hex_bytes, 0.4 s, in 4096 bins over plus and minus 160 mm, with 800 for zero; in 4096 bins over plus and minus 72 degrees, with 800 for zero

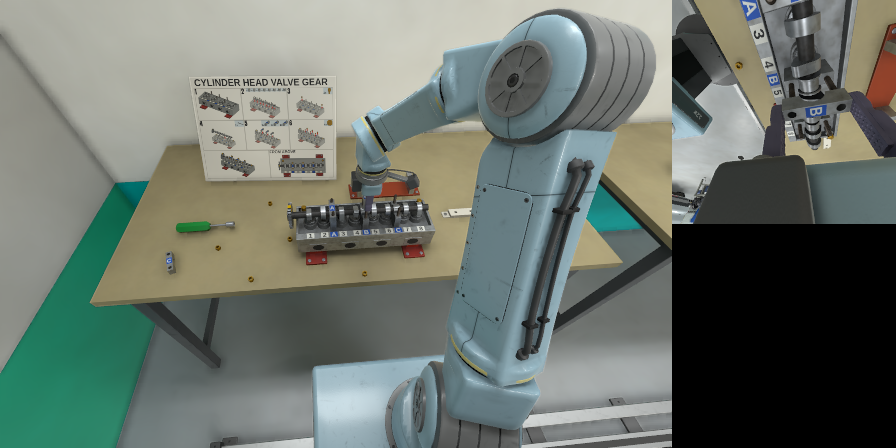R 78 507 488, 1 100 -1, -7 1 100, 62. Base. Camera 673, 0 76 64, 100 0 0

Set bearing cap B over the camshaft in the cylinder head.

7FF80783F800800800454800800800
